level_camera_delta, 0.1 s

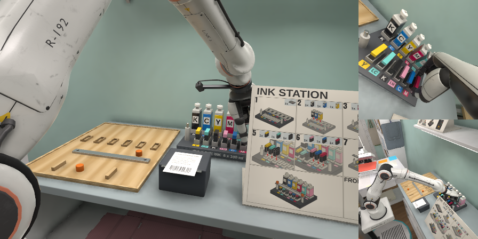R 231 275 756, 24 97 -9, 30 2 95, 22, tips 20 35 176, 22 93 177, 9 63 89, -14 61 79, -31 59 72. Base. Camera 347, 1 28 96, 100 -2 0

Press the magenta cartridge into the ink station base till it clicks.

R500500500500500500486t499500500i500499500m500500500r500500500l501499501 B500500500
